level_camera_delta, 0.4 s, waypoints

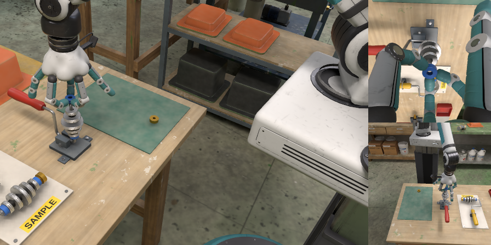R -209 548 679, 0 100 0, 17 0 -98, 19, tips 0 -17 132, 97 -32 142, 11 14 132, -10 14 132, -89 -29 145. Base. Camera 709, 8 65 76, 99 -12 0

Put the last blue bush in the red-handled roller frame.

R499521499500500500485t500505497i503499498m498497498r503497497l499500500 B500500500
